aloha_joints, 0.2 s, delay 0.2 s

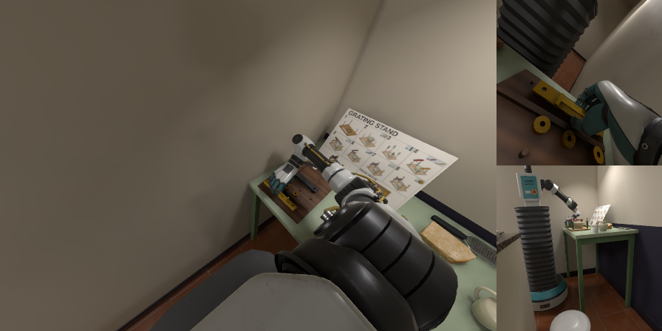R joints 6 51 73 103 -102 -104, 306 -411 889, -4 31 -95, -9 95 31, 22, tips 15 30 124, 20 67 125, 4 67 125, -13 66 122, -28 64 110. Torso joints 449. Base. Head -36 49. Camera 54 -52 1548, 53 -38 -75, -59 -81 0
[0.106, 0.889, 1.280, 1.801, -1.789, -1.823, 0.23, 0.015, 0.030, 0.124, 0.020, 0.067, 0.125, 0.004, 0.067, 0.125, -0.013, 0.066, 0.122, -0.028, 0.064, 0.110, 0.449, 0.000, 0.000, 0.000, -0.626, 0.851]

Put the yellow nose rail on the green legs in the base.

[0.019, 1.027, 1.503, 1.930, -1.665, -1.642, 0.08, 0.017, 0.055, 0.115, 0.020, 0.053, 0.121, 0.004, 0.060, 0.123, -0.012, 0.062, 0.120, -0.027, 0.065, 0.110, 0.449, 0.000, 0.000, -0.001, -0.626, 0.851]
